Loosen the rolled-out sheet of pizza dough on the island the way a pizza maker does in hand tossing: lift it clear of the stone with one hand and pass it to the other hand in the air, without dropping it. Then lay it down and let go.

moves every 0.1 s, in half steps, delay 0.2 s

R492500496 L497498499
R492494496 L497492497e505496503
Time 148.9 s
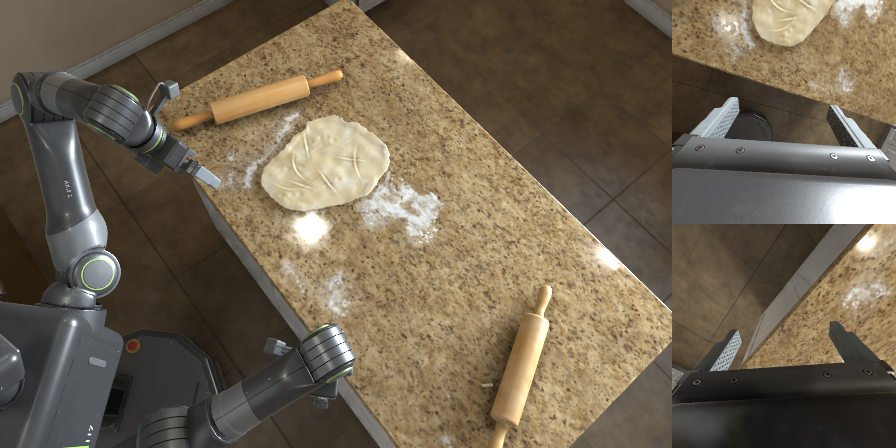C567 R501740276500600500512500599110e440712245 L437712365536593506576475440110e364698395

R492480496e500484500 L497480497e504482501
R494464495e498464501 L497464497e502466499
R494452495e496450501 L497450497e501454496
R492448496e496448501 L497446499e498448494
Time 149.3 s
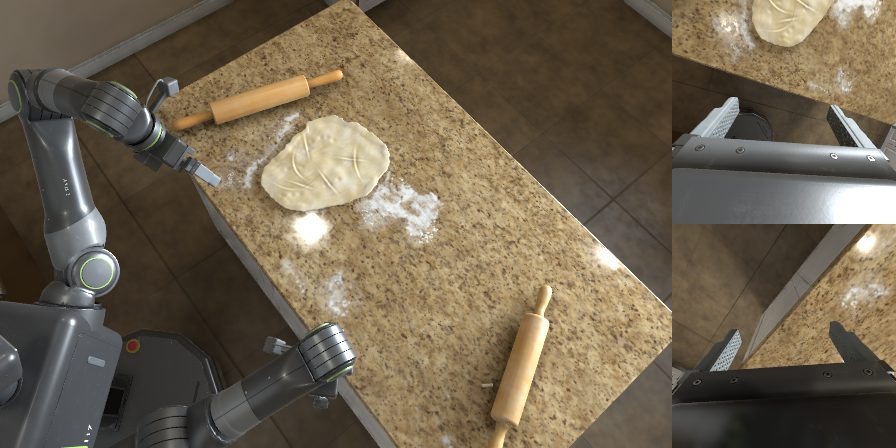C567 R501736276500600500512500599110e440707245 L437708365535593506576475440110e364693394

R492452496e498452501 L497448499e501450496
R494460495e501460502 L497458499e508462506
R494474495e506478500 L497472499e515480514
R495490497 Le512494511
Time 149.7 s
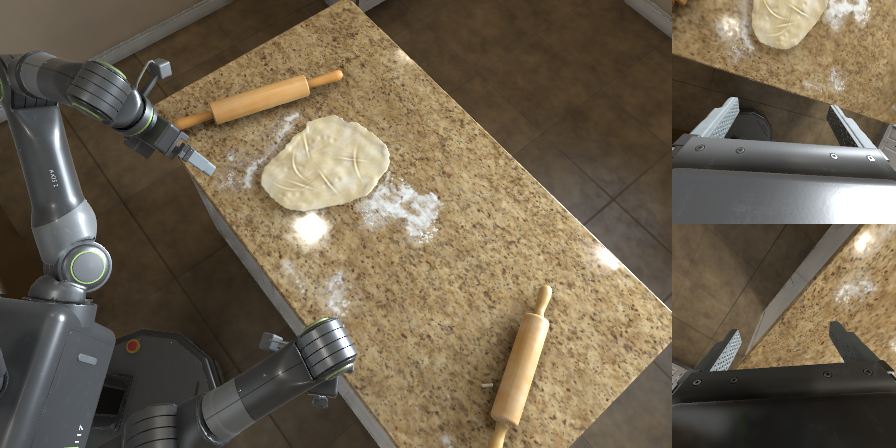C567 R501725276500600500512500599110e439696245 L437697365535593506576475440110e364682394

hold
L497498497
hold
hold
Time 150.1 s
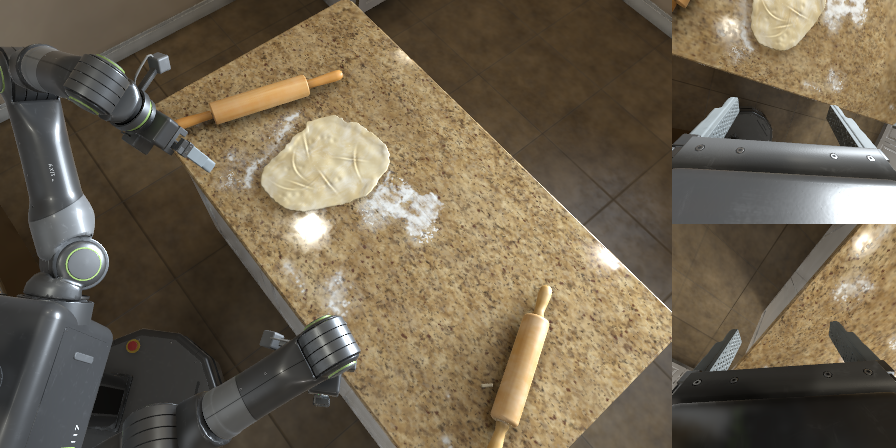C567 R501724276500600500512500599110e439695245 L438696365535593506576475440110e364682395

R504506507507512496500e509520495 L520504496497518499500
R516512518516526491500e522540489 L546510494494538500500
R523516526522536491500e523552487 L565518494489550499500
R523514528527542492500 L572522494489556493500
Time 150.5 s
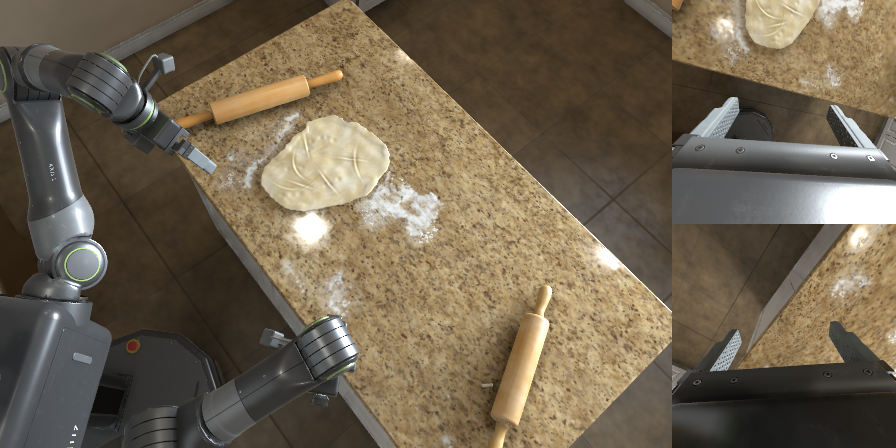C567 R503725278504600505521494598110e442699243 L442697365536593499567473431110e368683396

R520510529529544493500 L573524498488556489500
R515508529532544494500 L570526503489554485500
R512506526532544496500 L568530508490550480500
R512504524534542500500 L567534515491546478500
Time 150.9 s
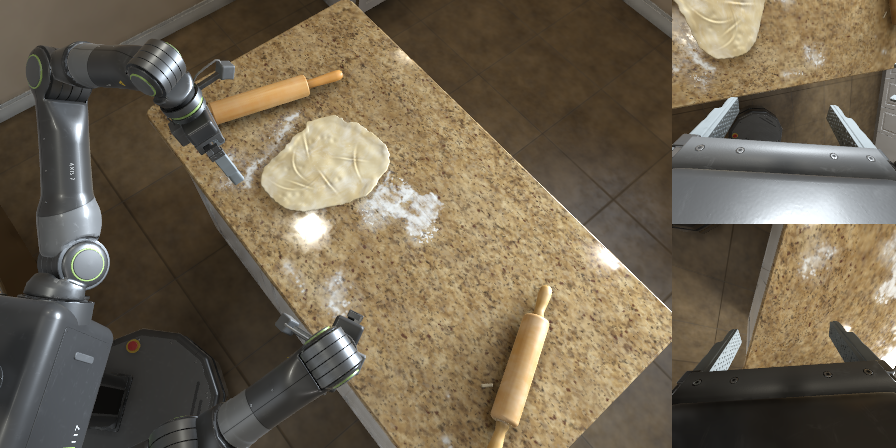C567 R509728285513596524550473582110e447712240 L459703365537590475531463413110e378689400

R508502520537542503500 L567540521493540477500
R503500518540542506500 L564544524494536475500e531540513
R498496513540540508500 L561548529495534470500e535552518
R495494512539538511500 L557552537497530470500e528554514
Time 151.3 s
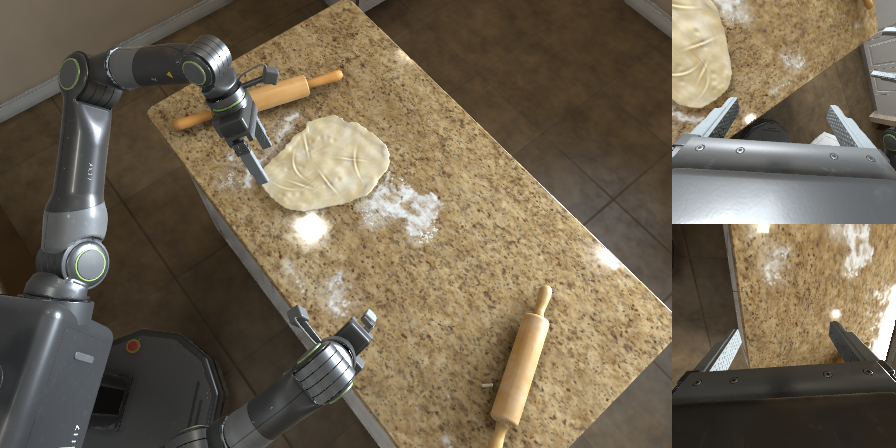C567 R511729291522587543573456552110e449726237 L475712369540581457496455411110e387699404

R493494511535534512500 L547554538499524471500e515522508
R489492505533530513500 L539552538502518474500e501512502
R488490502533528513500 L532554542504514474500e504518505
R485490498536530516500 L531564551506514471500
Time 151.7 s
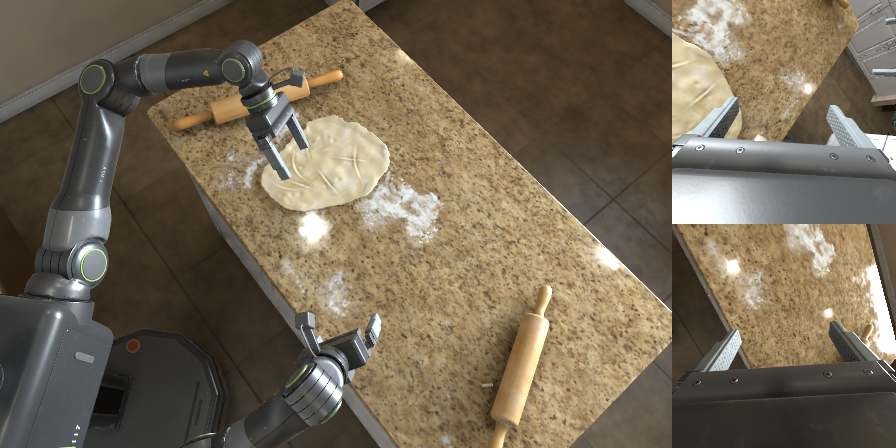C567 R510727293529575559586453518110e449737234 L487723378547571447469457415110e390705406

R480488498542532520500 L532578561509512468500
R478486496545530524500 L528588569513510467500
R474484491545528524500 L517592574517508467500
R469482487546526526500 L507598577520504471500
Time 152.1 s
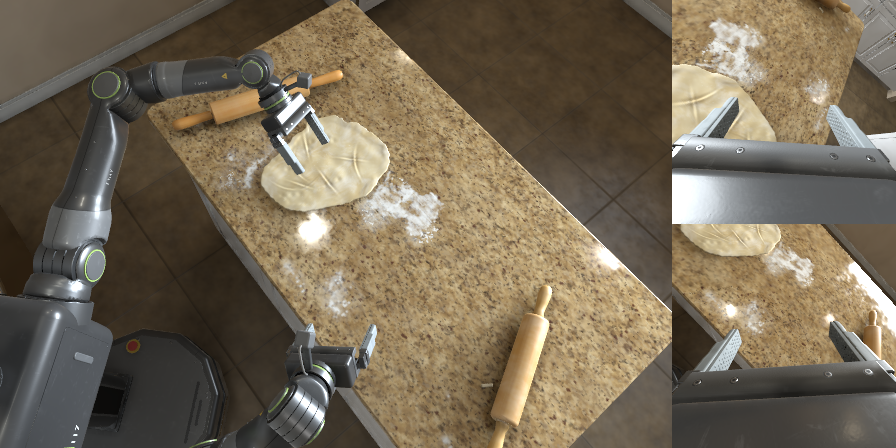C567 R507725293534560572593466484110e448749231 L495740392557562446453471417110e391715408

R466484484544524526500 L499596576523502474500
R467486483539518524500 L490588570523502478500
R475488487529512518500 L488568554519500486500
R485492492516506510500 L491532526510498493500
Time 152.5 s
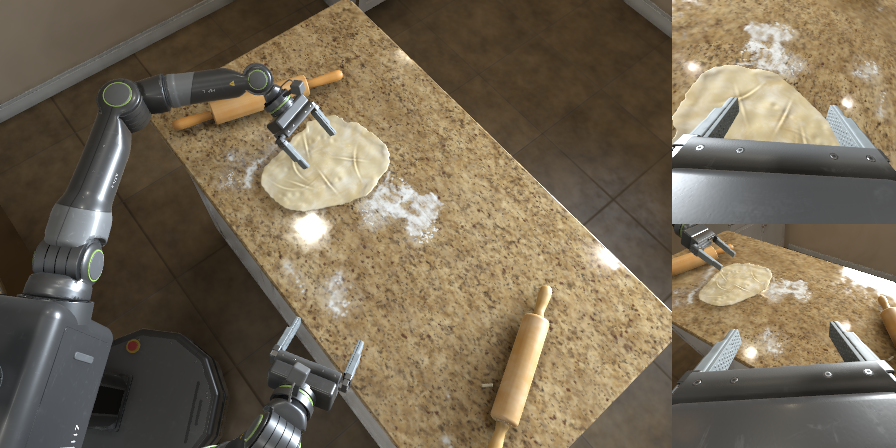C567 R500722290539541582592493461110e444761229 L497762409568557454447494415110e390727410

L495504504
hold
L494496495
hold
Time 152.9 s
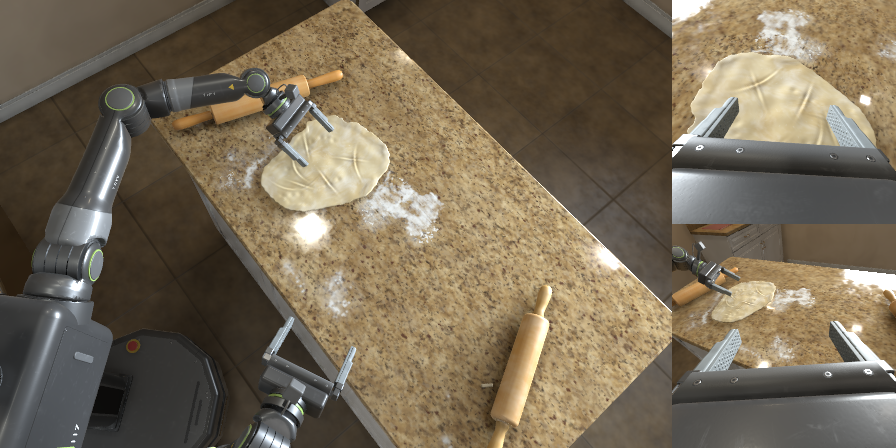C567 R499721289539537584591500458110e444764228 L496766412570557457448500415110e389730410

hold
L492494494
R495498497 L489494493
L490494495
R497498497
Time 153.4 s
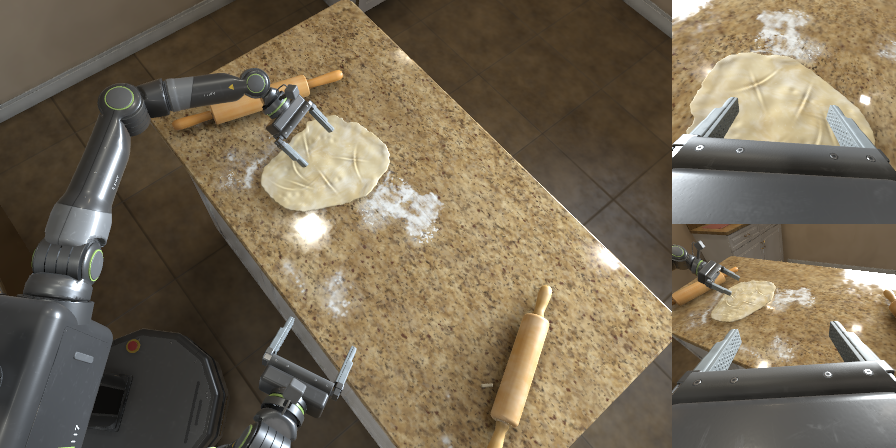C567 R499721289539537584591500458110e444763228 L496766412570557457448500415110e388728410

hold
hold
L504518492
L517542486
R497498499 L524552482
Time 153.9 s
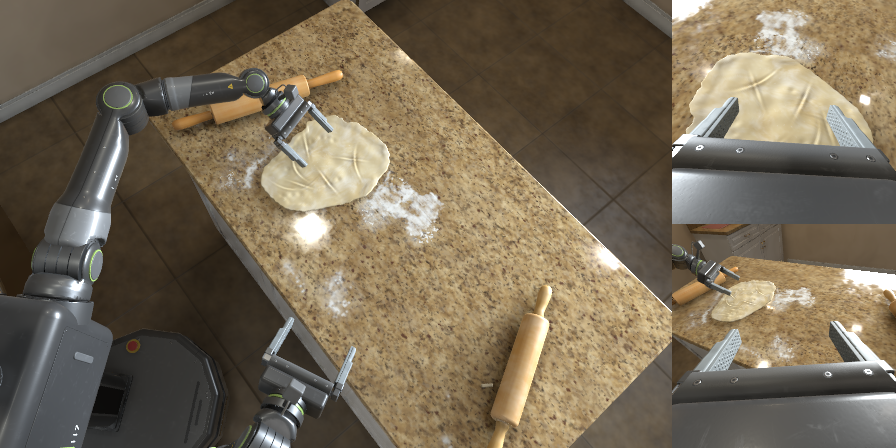C567 R499721289539537584591500458110e444763228 L496766412570557457448500415110e389730410

L522546485
L512534490
L502522493
L497516497
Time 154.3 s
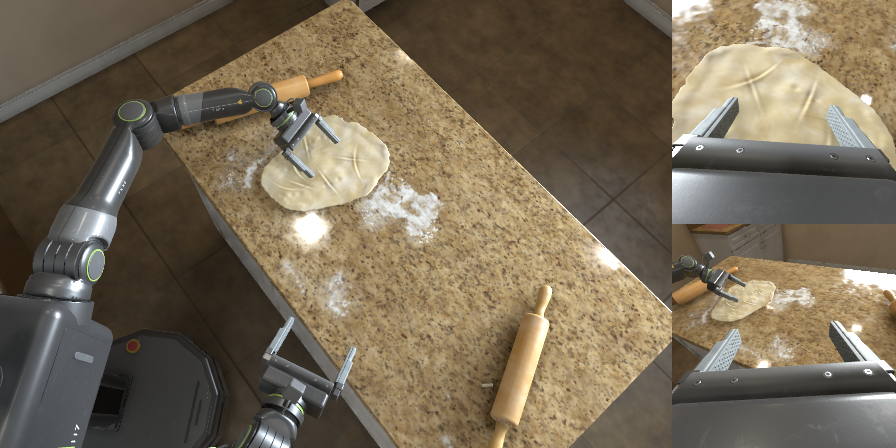C567 R499721289539538584591500458110e444763228 L502777409570557457448499415110e393745409

L496512499
L496506499
hold
L496504499500500500490
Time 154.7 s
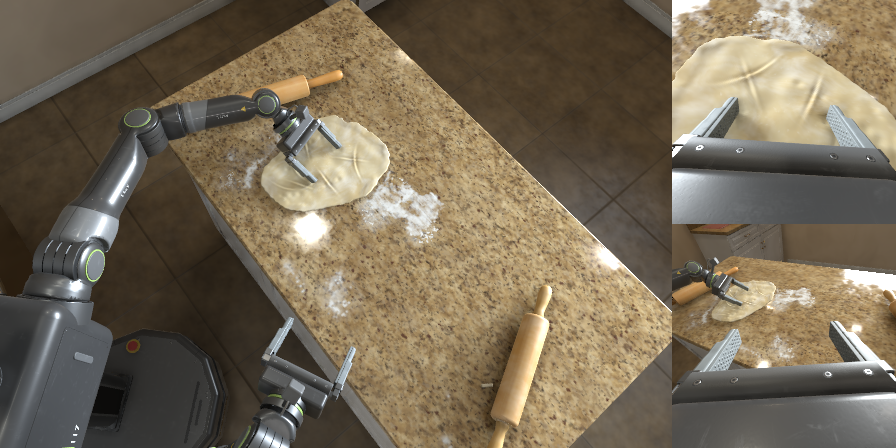C567 R499721289539537584591500458110e444763228 L502780409570557457448500415110e394747408

L496502499500500500490
L496502499503500501490
hold
L495502497500500500490
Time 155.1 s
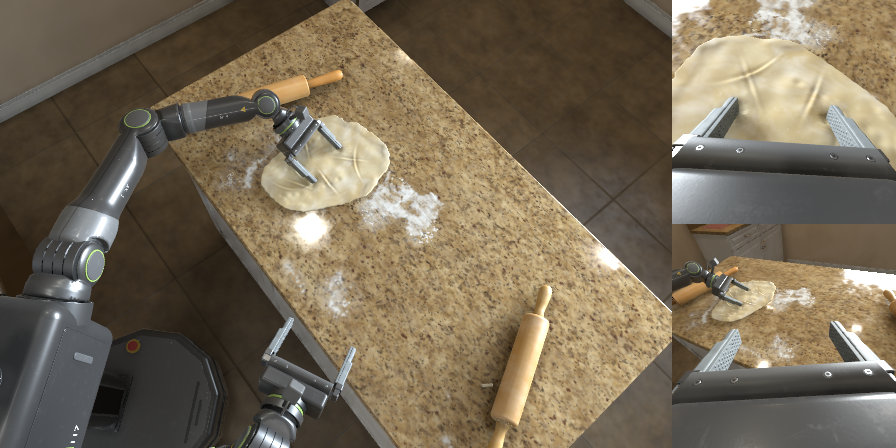C567 R499721289539537584591500458110e444763228 L502780409570557457448500415109e394747408

L495502497500500500490
L496500499501500502490
L496500499501500502490
L497502499500500500490
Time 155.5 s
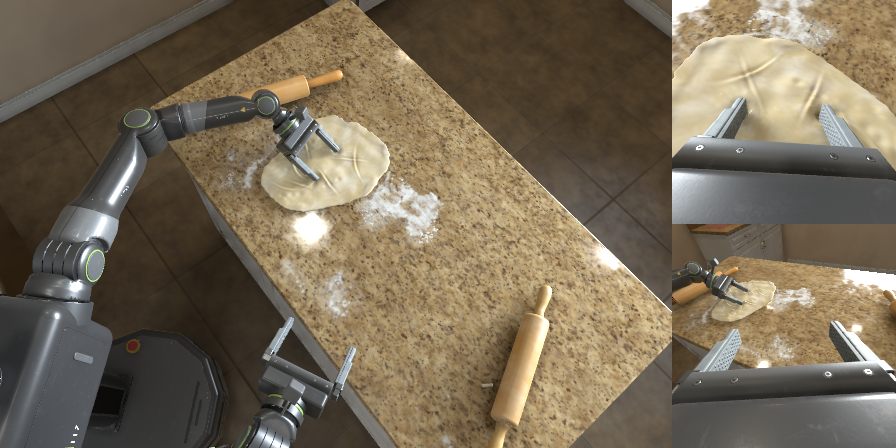C567 R499721289539537584591500458110e444763228 L502781409570557457448500415085e394747408

L497500499500500500490
L495500497500500500490
L495500497500500500490
L496500499500500500490
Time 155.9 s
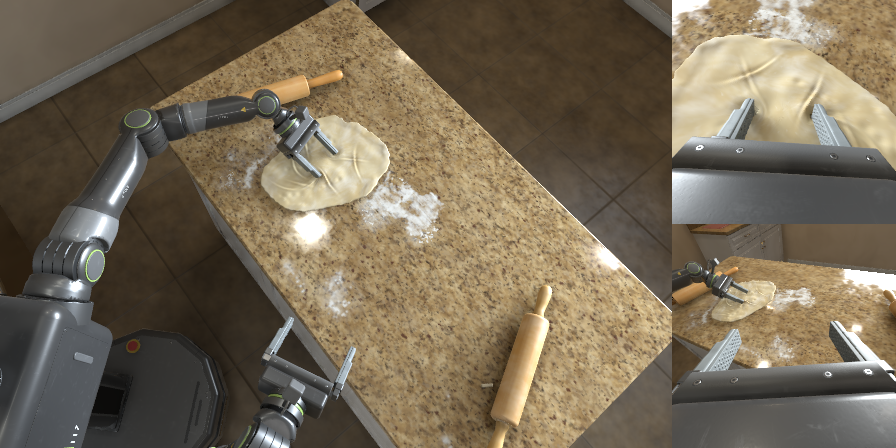C567 R499721289539537584591500458110e444763228 L502781409570557457448500415066e394747408

L496500499503500501490
L496500499503500501490
L496500499500500500490
L495500497500500500490
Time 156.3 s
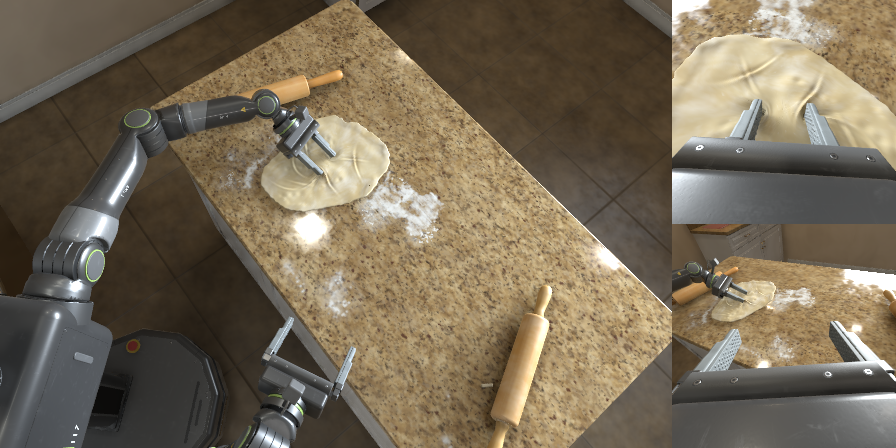C567 R499721289539537584591500458110e444763228 L502781409570557457448500415047e394747408

L495500497500500500490
L497500499500500500490
L497500499500500500490
L496500499500500500490
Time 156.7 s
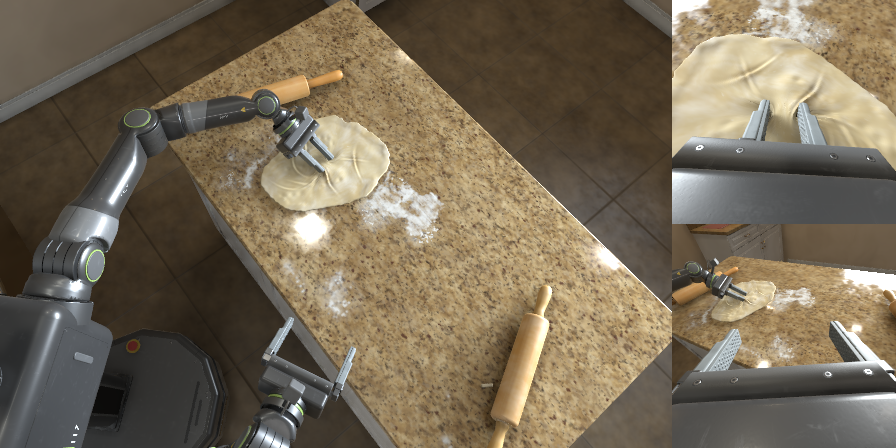C567 R499721289539537584591500458110e444763228 L502781409570557457448500415028e394747408

L496500499500500500490
L496500499501500502491
L496500499501500502492
L496500499502500499495
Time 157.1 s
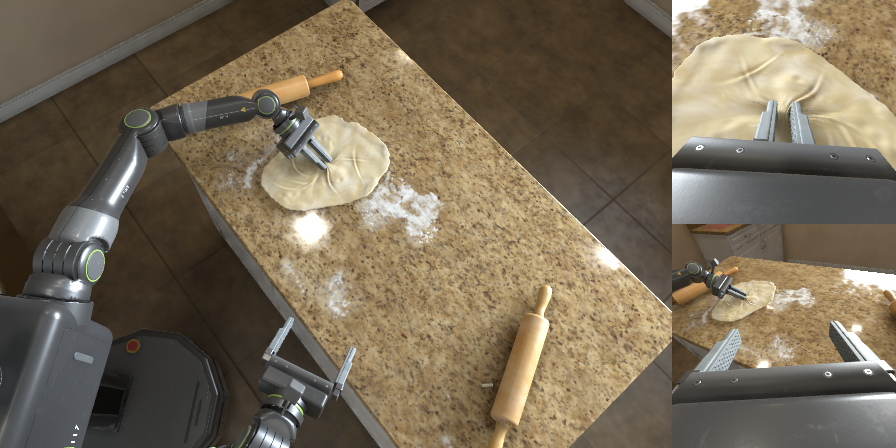C567 R499721289539537584591500458110e444763228 L502781409570557457447500415011e394747408

hold
L497500497500500500500
hold
L496500499
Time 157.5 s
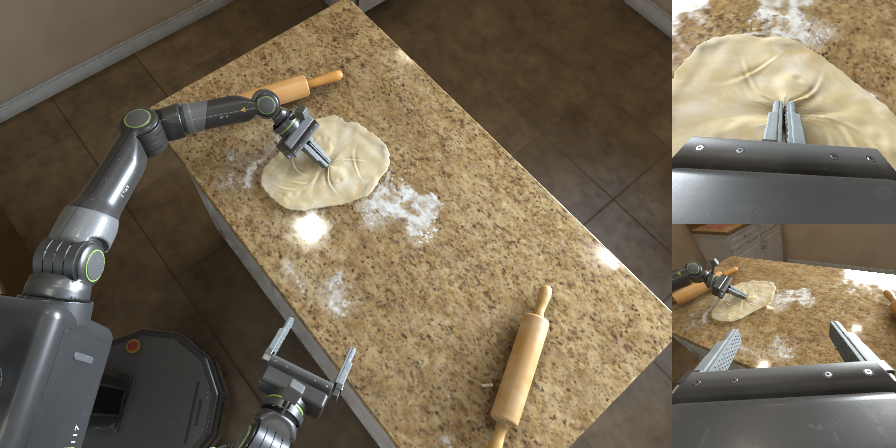C567 R499721289539537584591500458110e444763228 L502781409570557457447500415003e394747408

hold
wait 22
L496474495
L497450490
L496436489
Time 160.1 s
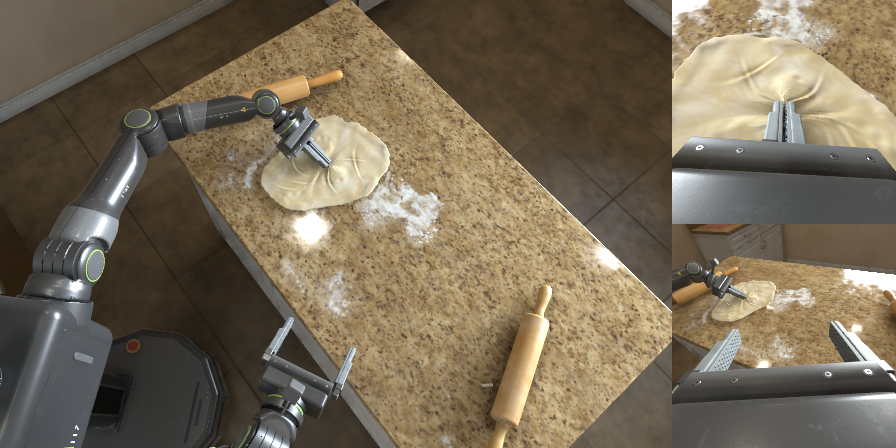C567 R499721289539537584591500458110e444763228 L502780409570557457447500415003e393746408

L496434489
L496434489
L497440490
L496462495
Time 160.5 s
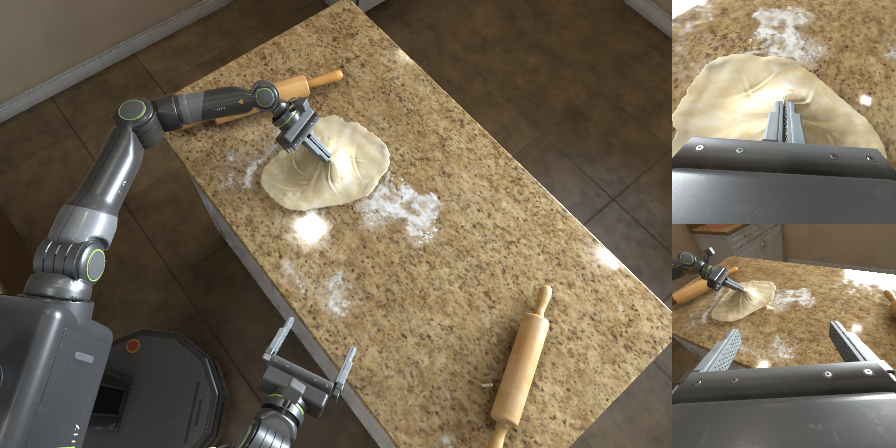C567 R499721289539537584591500458110e444763228 L502768407570557457447500415003e393736410

L494484495
hold
L495496497
hold
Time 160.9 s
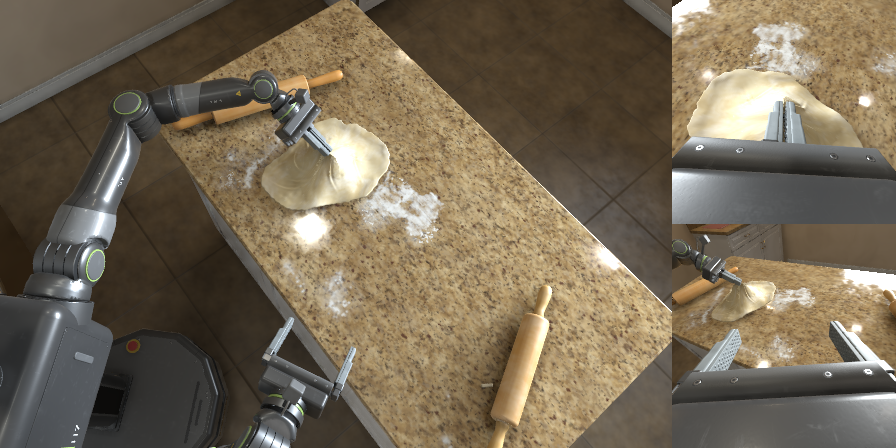C567 R499721289539538584591500458110e444763228 L502762406570557457447500415003e393733410

hold
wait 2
L498462494499508498500
L503424491499514498500
L507388475499516496500
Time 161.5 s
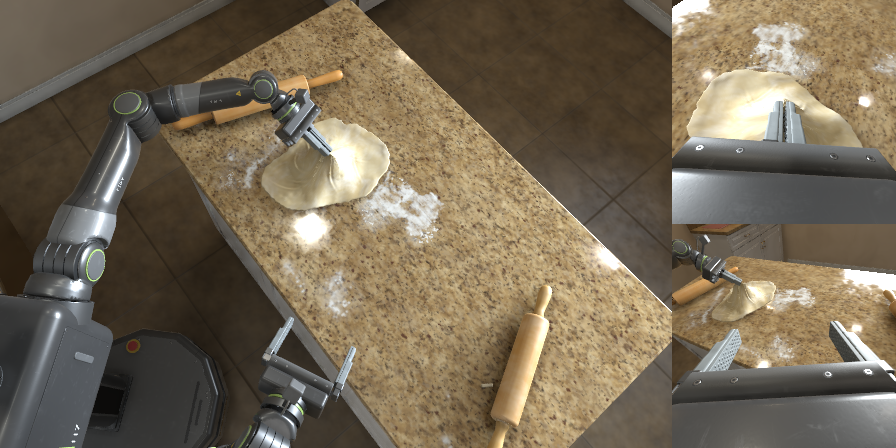C567 R499721289539538584591500458110e444763228 L503759406569557455445500416002e394733409

L507366456496518495500
L507356435496516495495
L511356413496516495500
L511358388496516495500
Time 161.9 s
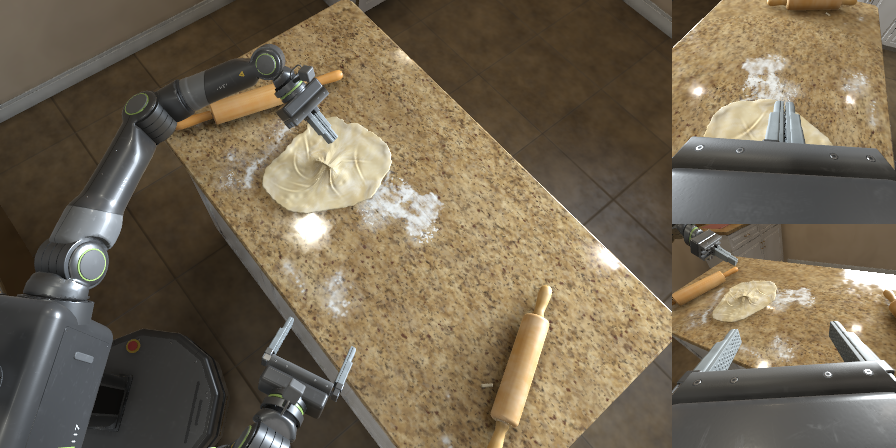C567 R499721289539537584591500458110e444763228 L505732397564554446435500424001e405731407

L512362364494516495500
L513370341494516494500
L509412380
L501464449497504497500
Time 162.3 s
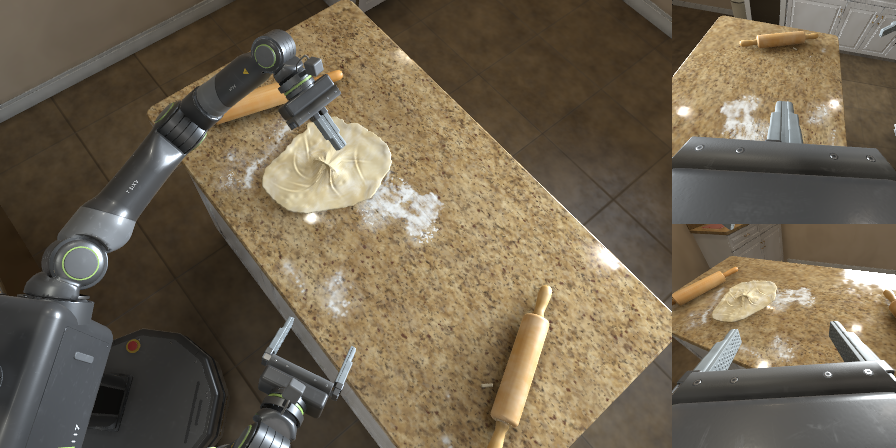C567 R499721289539538584591500458110e444763228 L508703369558550436427499432000e426728397

L494492495
hold
R497498499 L495520512502498499540
L492556530503492501540
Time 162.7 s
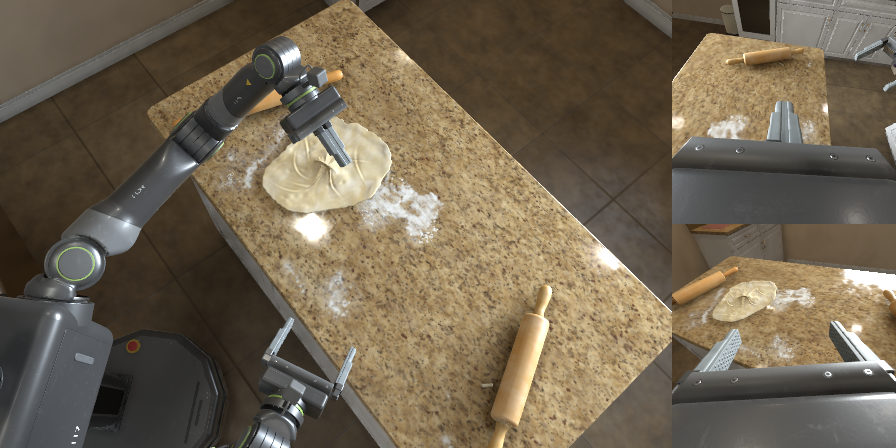C567 R498721290539538584591500458110e444763229 L509699364558549435425499433000e430727394

L486582548503490503540
L483588560503490503540
L484588562503490501540
L484588557503490501540
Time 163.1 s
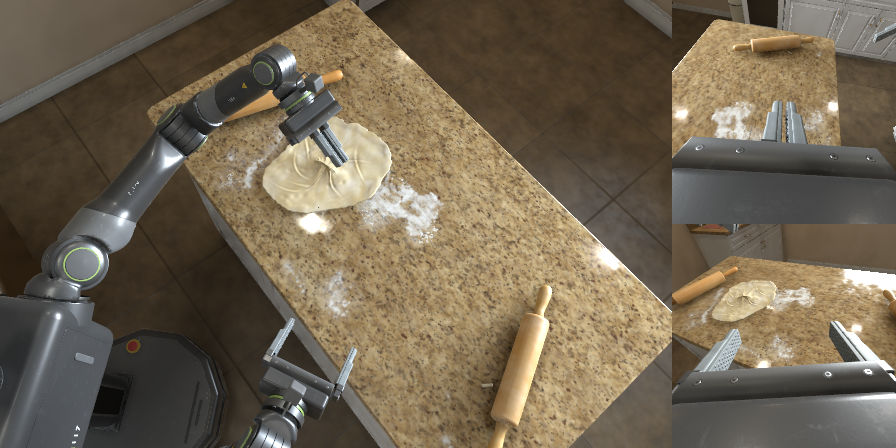C567 R499721289539537584591500458110e444763228 L507715373561552440430499429019e416731402

L484588557503488503540
L484590557503488503540
L482590558503490503540
L482590558503490503534
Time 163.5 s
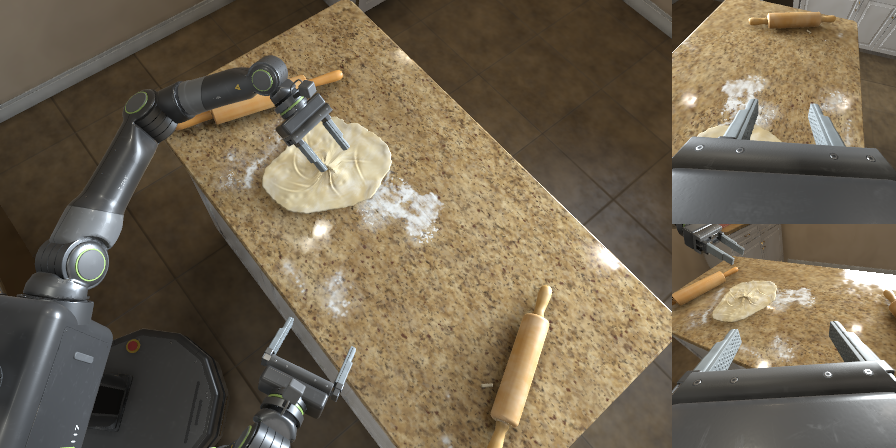C567 R499721289539537584591500458110e444763228 L505734386565553446436500423077e400728408

L482590558503488503500
L482588558503488503500
L482588558503490503500
L482588558503490501500
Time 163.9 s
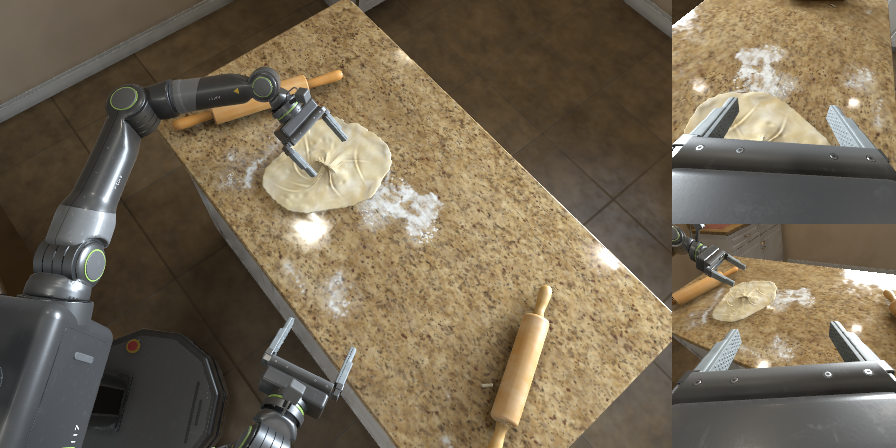C567 R499721289539537584591500458110e444763228 L502754399568556452443500418110e393729410

L484568543503492501500
L489530518
hold
hold
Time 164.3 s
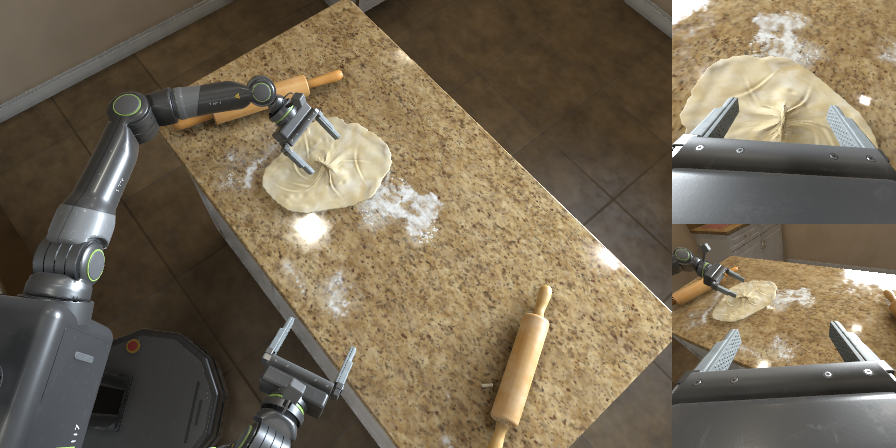C567 R499721289539538584591500458110e444763228 L500769409570557457447500415110e391736410

L497496497
hold
hold
L504516492
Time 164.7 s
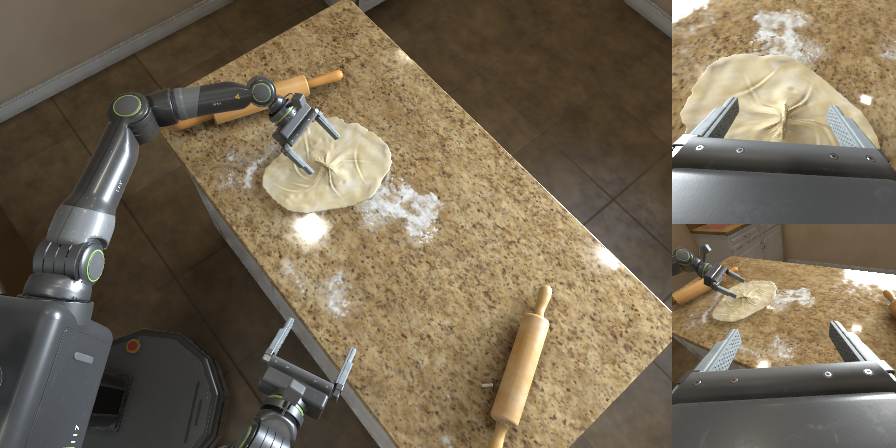C567 R499721289539537584591500458110e444763228 L500769409570557457447500415110e391736410

L510536486
L514544485
L511536488
L504526492
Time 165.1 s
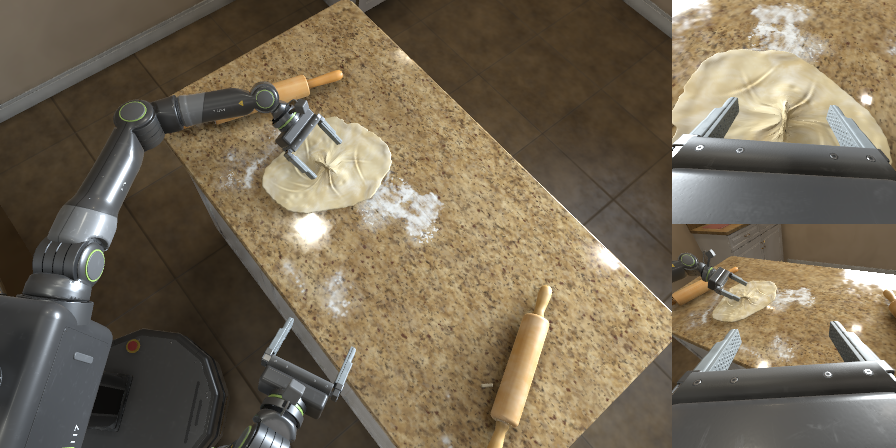C567 R499721289539538584591500458110e444763228 L503775407570557457447500415110e394744409

L499516496500498500500
L495512497
L496510499
L496506499
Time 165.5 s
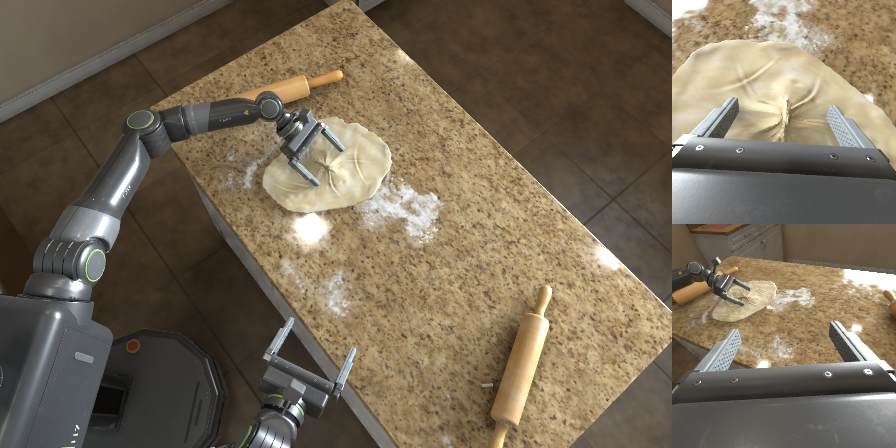C567 R499721289539537584591500458110e444763228 L504780406570557457448500415110e395748408

hold
hold
L497502499501500502490
L497502499501500502490
L497502499500500500490
